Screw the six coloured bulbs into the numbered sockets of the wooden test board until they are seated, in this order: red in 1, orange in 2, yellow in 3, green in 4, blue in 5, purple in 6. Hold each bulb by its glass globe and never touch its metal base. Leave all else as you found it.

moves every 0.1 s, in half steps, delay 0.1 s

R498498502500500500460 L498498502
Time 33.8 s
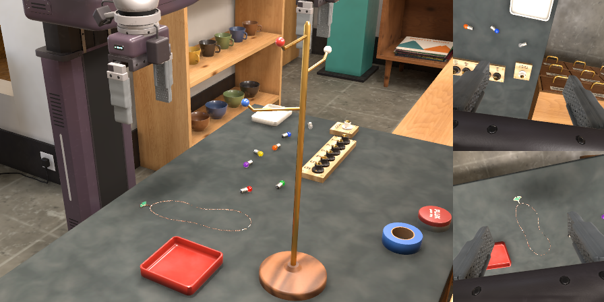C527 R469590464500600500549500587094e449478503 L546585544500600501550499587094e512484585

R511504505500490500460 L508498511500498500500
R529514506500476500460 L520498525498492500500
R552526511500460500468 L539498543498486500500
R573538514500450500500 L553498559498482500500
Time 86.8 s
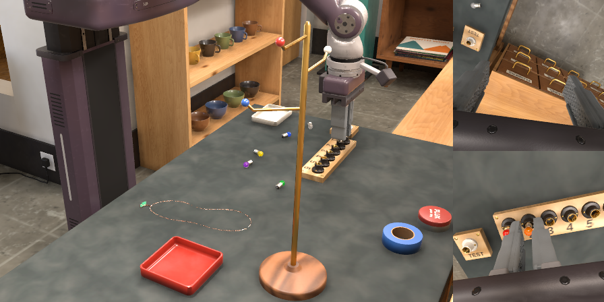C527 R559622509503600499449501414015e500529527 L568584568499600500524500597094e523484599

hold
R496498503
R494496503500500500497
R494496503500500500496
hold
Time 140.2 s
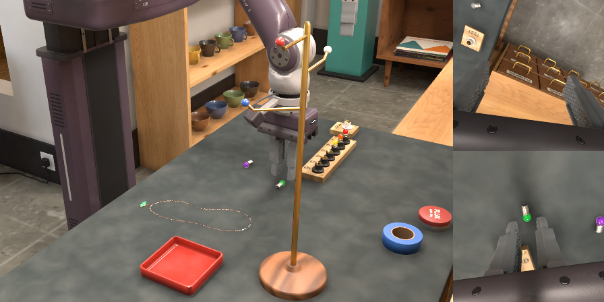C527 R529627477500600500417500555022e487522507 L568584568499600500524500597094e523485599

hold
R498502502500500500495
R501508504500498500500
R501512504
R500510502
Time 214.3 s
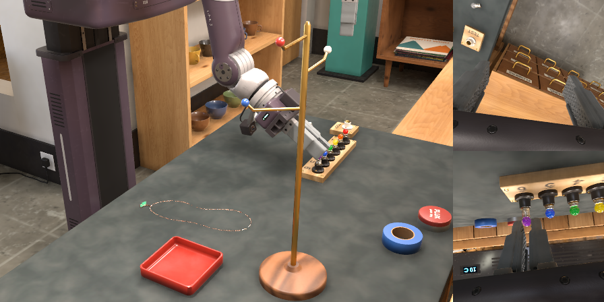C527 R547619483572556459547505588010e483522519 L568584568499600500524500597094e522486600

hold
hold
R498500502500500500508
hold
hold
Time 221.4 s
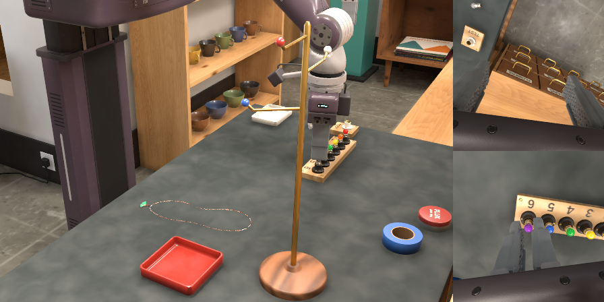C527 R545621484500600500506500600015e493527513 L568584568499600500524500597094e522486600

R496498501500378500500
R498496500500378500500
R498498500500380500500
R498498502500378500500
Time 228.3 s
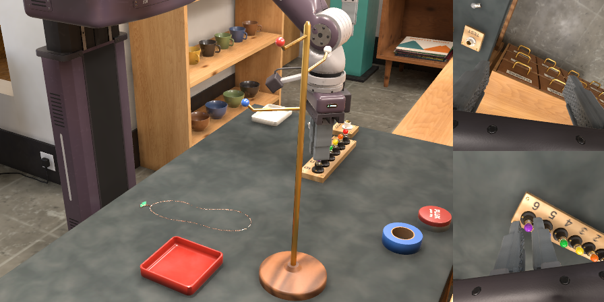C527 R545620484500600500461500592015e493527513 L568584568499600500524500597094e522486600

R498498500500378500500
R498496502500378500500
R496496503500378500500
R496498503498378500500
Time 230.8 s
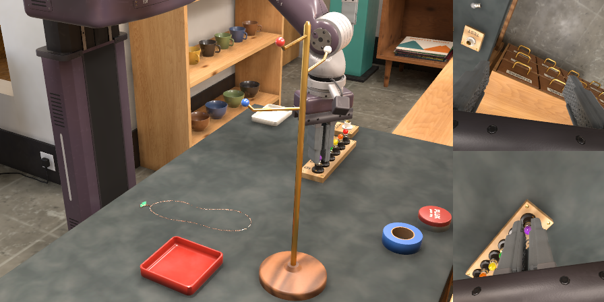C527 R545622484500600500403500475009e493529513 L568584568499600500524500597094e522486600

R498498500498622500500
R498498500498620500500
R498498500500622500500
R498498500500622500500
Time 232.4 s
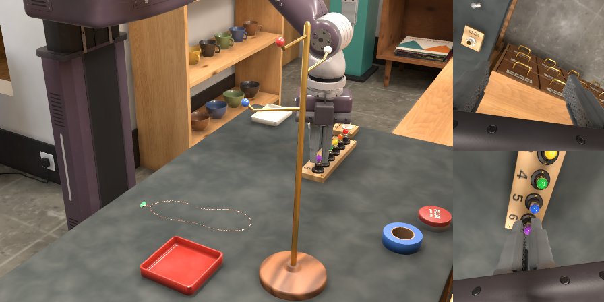C527 R545623484500600500598500481009e493529513 L568584568499600500524500597094e522486600

R498496502500622500500
R498496502500622500500
R498496502498622498500
R498496502498622500500
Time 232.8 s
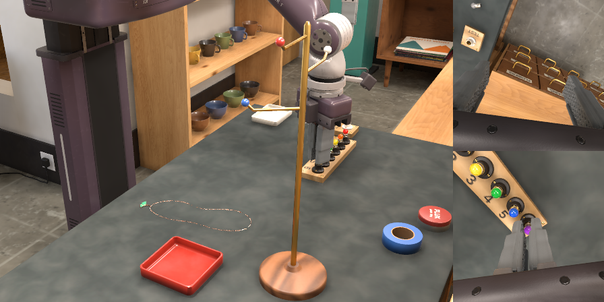C527 R545623484500600500546500411009e493529513 L568584568499600500524500597094e522486600

R498496500500620500500
R498496500500596498505
R498496502500548498500
R496498503500512500500
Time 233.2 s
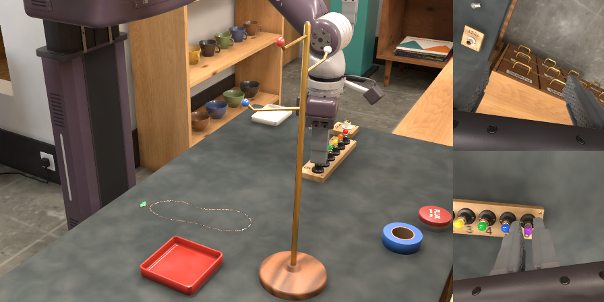C527 R545622484501600500473500404014e493529513 L568584568499600500524500597094e522486600

hold
R498496500500474500500
R498490502500426500500
R498486502500390500500
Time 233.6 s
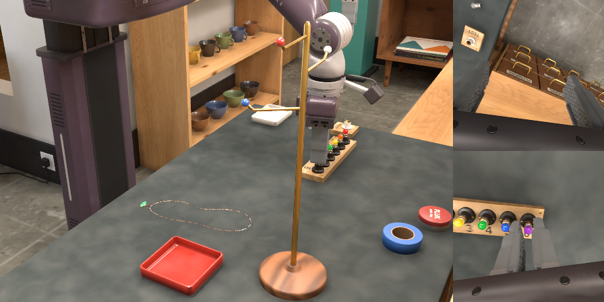C527 R545622484500600500485500401014e493528513 L568584568499600500524500597094e522486600

R496488503500380500500
R496492501500378500500
R498496500500378500500
R498498502500378500500
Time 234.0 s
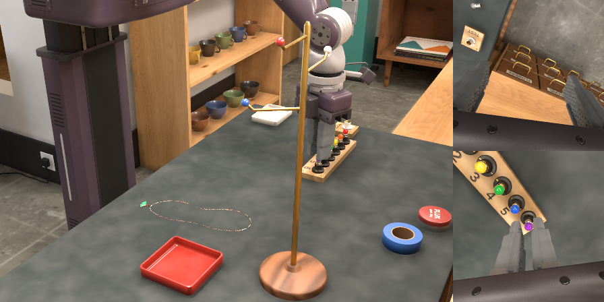C527 R545620484500600500567500426014e493526513 L568584568499600500524500597094e522486600

R498498502500378500500
R498498502500378500500
R498498500500378500500
R496498501500378500500
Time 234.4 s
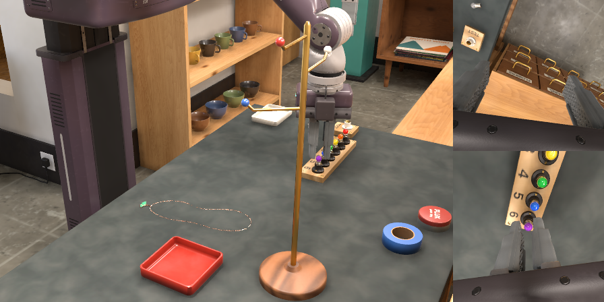C527 R545620484500600500600500506014e493527513 L568584568499600500524500597094e522486600

R496498503500380500500
R498498502500378500500
R498498502500378500500
R498498500500378500500
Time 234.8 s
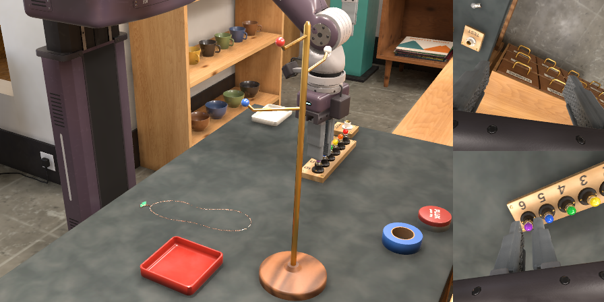C527 R545620484501600500548500588014e493527513 L568584568499600500524500597094e522486600

R498498500500378500500
R498498502498378500500e506498499 Le502506498
R498496502498378500500
R498496502500380500500
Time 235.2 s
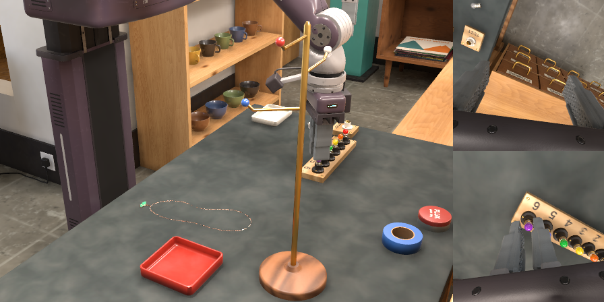C527 R545620484500600500472500596014e493526513 L568584568499600500524500597094e522486600

R496498501500378500500
R496498501500378500500
R498498500500380500500
R498500502500378500500
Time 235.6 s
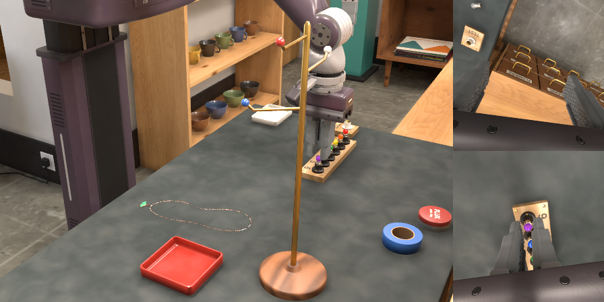C527 R545620484500600500408500538014e493526513 L568584568499600500524500597094e522486600

R498502502500378500500
R498506502500378498500
R498508500500378498500
R498506500500406500500
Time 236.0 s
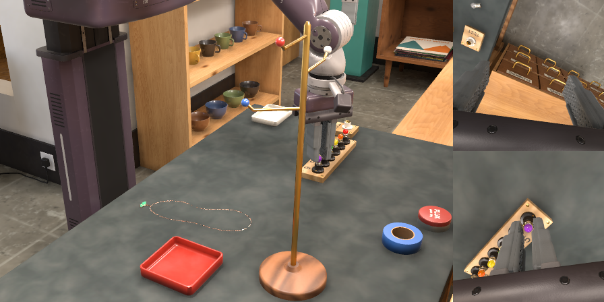C527 R545622484500600500419500442014e493527513 L568584568499600500524500597094e522486600

R498502500500454500500
R498500502
hold
hold
R498496502500500500497
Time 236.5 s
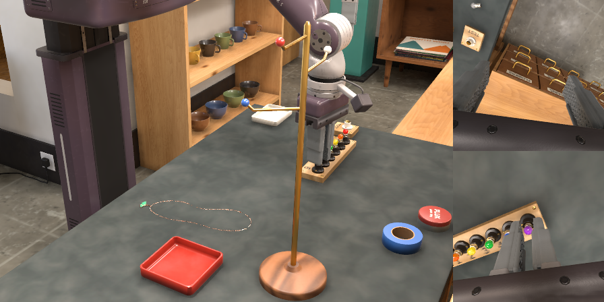C527 R545623484500600500432500426014e493528513 L568584568499600500524500597094e522486600

R498496500500500500496
R498498500500500500497
hold
R498498500498528498500
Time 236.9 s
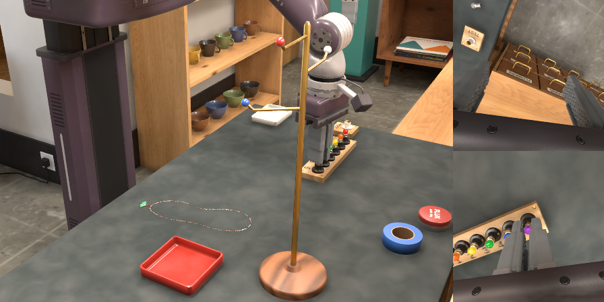C527 R545622484500600500432500426010e493528513 L568584568499600500524500597094e522486600

R498498500498574498496
R498498500500608500508
R498498500500620500500
R498498500500622500500
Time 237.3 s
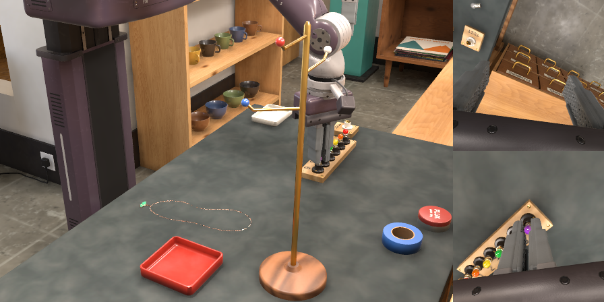C527 R545623484500600500403500475010e493528513 L568584568499600500524500597094e522486600

R498498500500622500500
R498498500500622500500
R498498500500622500500
R498498500500622500500
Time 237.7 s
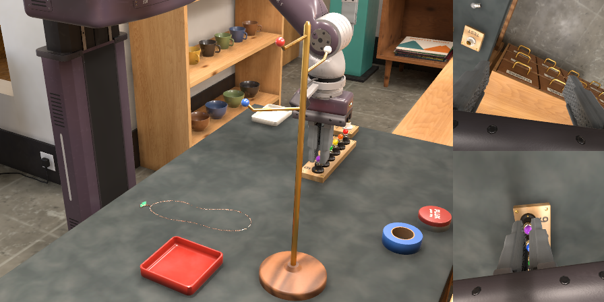C527 R545623484500600500414500551010e493528513 L568584568499600500524500597094e522486600

R498498500500620500500
R498498500500620500500
R496498501500622500500
R496498503500622500500
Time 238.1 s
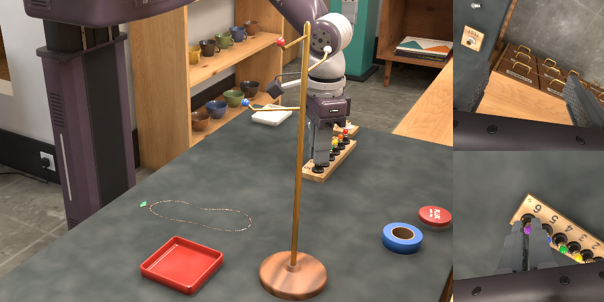C527 R545623484500600500497500600010e493528513 L568584568499600500524500597094e522486600

R496498503500622500500
R498498502500620500500
R498498502500622500500
R498498502500622500500
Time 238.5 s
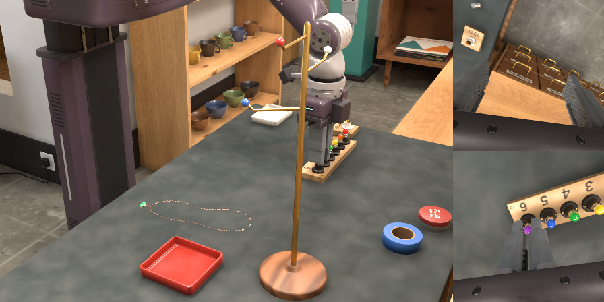C527 R545623484500600500568500573010e493528513 L568584568499600500524500597094e522486600

R498498502500622500500
R498498502500620498500
R498498502500622498500
R498498500500624500500
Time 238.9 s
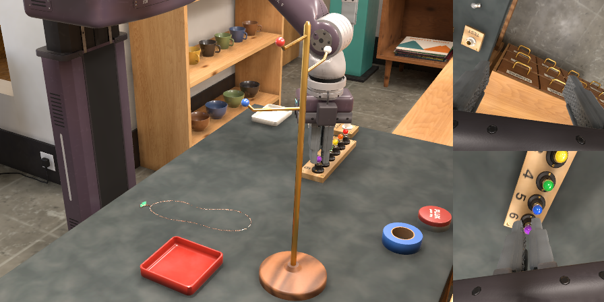C527 R545623484500600500600500493010e493528513 L568584568499600500524500597094e522486600

R498498500500622500500
R498498500498622500500
R498498502498622498500
R498498502500624498508
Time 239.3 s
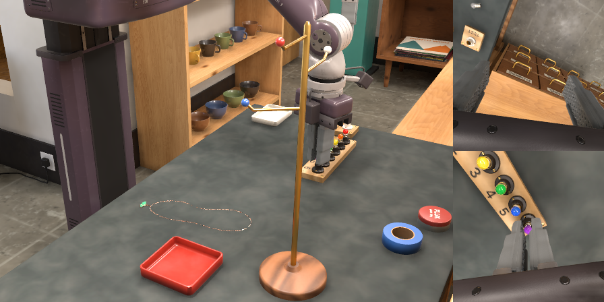C527 R545623484500600500556500417010e493529513 L568584568499600500524500597094e522486600

R498498502500622500500
R498498500500594500510
R498498502500548500504
R496498503500514500497
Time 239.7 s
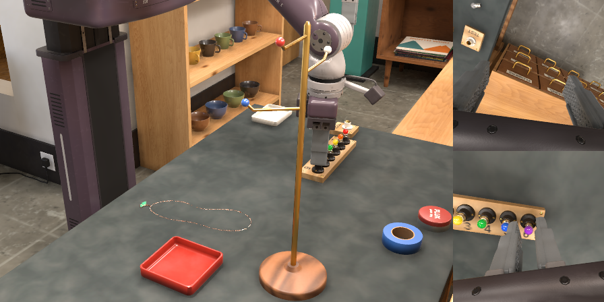C527 R545623484500600500477500403020e493529513 L568584568499600500524500597094e522486600

hold
R498498500
R498498500500498500497
hold
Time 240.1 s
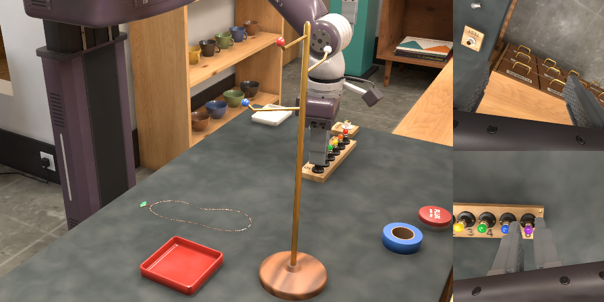C527 R545623484500600500471500404017e493529513 L568584568499600500524500597094e522486600

hold
hold
R490476501
R478454499500498500540
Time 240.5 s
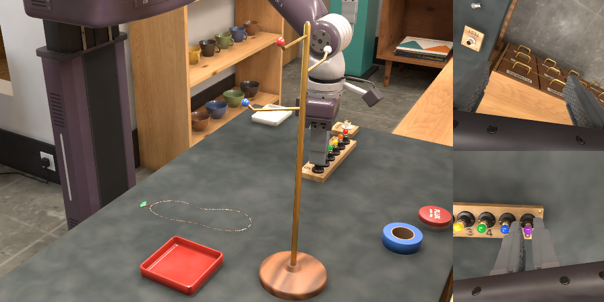C527 R544622484500600500472500404014e493527513 L568584568499600500524500597094e522486600

R450440493500476500540
R420440491500448500540
R401448488500432500540
R393458487500426502534
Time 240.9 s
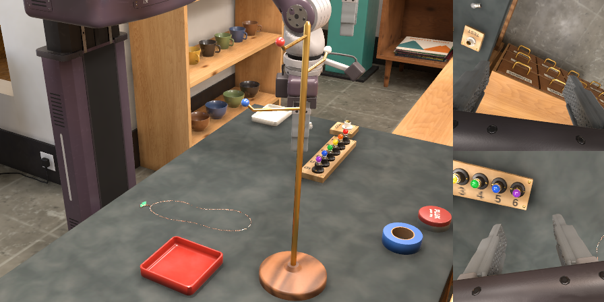C527 R530610482501600500503500400089e486507511 L568584568499600500524500597094e522486600

R391466487500428502500
R389472486500430502500
R389476486500432502500
R389480488500432502500
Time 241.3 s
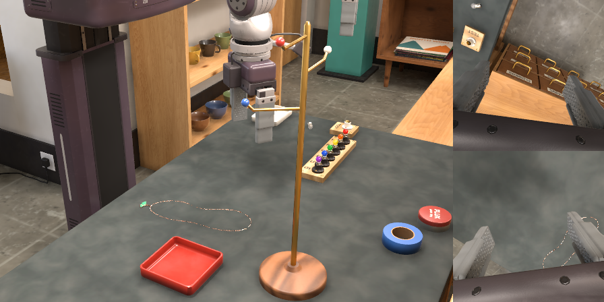C527 R510605479501600499546499411093e477496509 L568584568499600500524500597094e522486600

R397484488500430502500
R408488489501430504500
R430490492501438504500
R449494495500448502500
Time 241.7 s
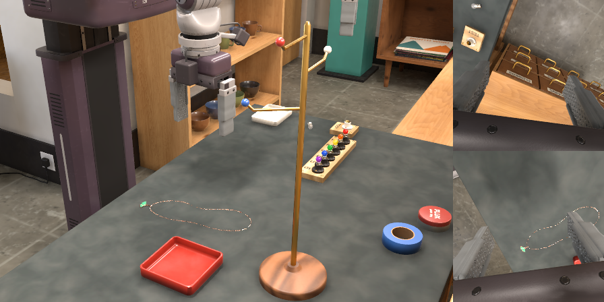C527 R489602476501600500586499448093e463487506 L568584568499600500524500597094e522486600

R467496497500462502500
R478496499500476502500
R488498502500488502500
hold
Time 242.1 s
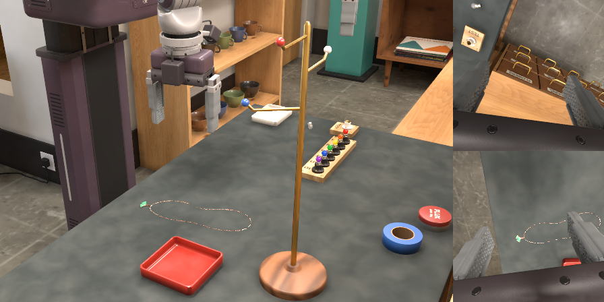C527 R484602475500600500594500467093e460486505 L568584568499600500524500597094e522486600

hold
hold
hold
hold
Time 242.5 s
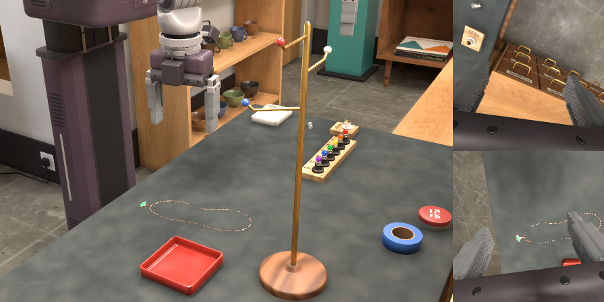C527 R484602475500600500594500467093e461486505 L568584568499600500524500597094e522486600

hold
hold
hold
hold
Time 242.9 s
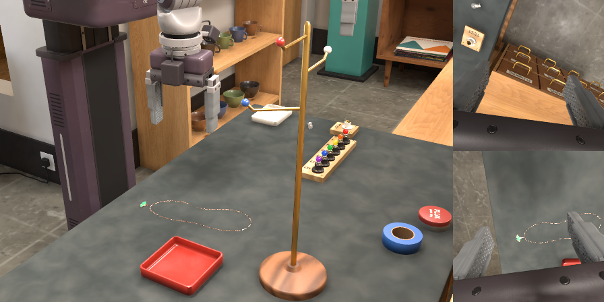C527 R484602475500600500594500467093e461486505 L568584568499600500524500597094e522486600

done
